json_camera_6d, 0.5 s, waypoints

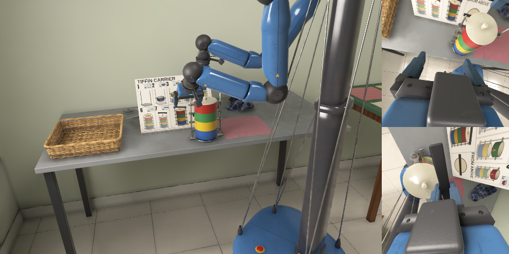R 58 -205 1526, 0 81 59, -19 -58 79, 23. L -16 -107 1335, -10 44 89, 98 -12 17, 94. Base. Camera 715, -4 -91 -42
{"right": {"position": [0.058, -0.205, 1.526], "rotation": [-0.981, 0.116, -0.157, -0.195, -0.576, 0.794], "gripper": 0.023}, "left": {"position": [-0.016, -0.107, 1.335], "rotation": [-0.184, -0.890, 0.417, 0.978, -0.122, 0.170], "gripper": 0.094}, "base": [0.000, 0.000, 0.000]}

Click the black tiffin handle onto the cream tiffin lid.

{"right": {"position": [0.067, -0.186, 1.486], "rotation": [-0.981, 0.115, -0.158, -0.195, -0.573, 0.796], "gripper": 0.000}, "left": {"position": [-0.016, -0.107, 1.335], "rotation": [-0.184, -0.890, 0.417, 0.978, -0.122, 0.170], "gripper": 0.094}, "base": [0.000, 0.000, 0.000]}
